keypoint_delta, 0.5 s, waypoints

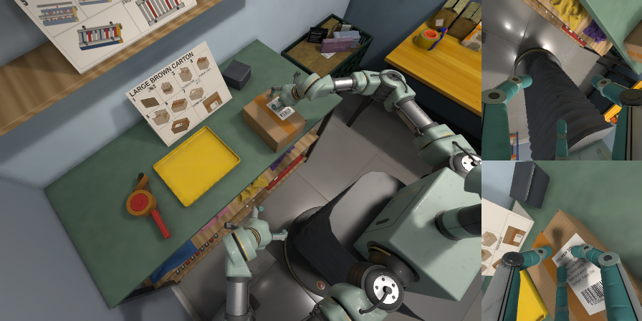R 119 830 662, -46 79 41, 59 62 -52, 35, tips 0 -26 147, 22 13 146, -22 13 147. L 48 798 103, 34 88 32, -26 -23 94, 104, tips 0 60 147, 52 -30 147, -52 -30 147. Base. Camera 1782, -4 91 40, 100 5 0

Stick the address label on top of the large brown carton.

R519510478498497502503503497i500500500m500500500 L501499499499500504501502496t500500500i500500500m500500500 B500500500
